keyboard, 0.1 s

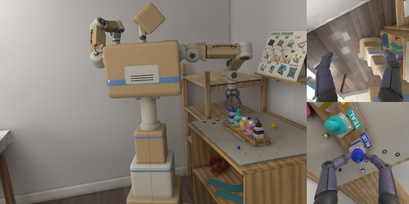R 485 550 1808, 0 100 0, -93 0 37, 28, tips 0 -22 145, 0 22 146. L -283 228 2147, 0 100 0, 99 0 -14, 126, tips 0 75 146, 0 -74 147. Base. Camera 679, -2 24 97, 100 8 0

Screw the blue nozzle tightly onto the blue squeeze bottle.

R> e11 x15
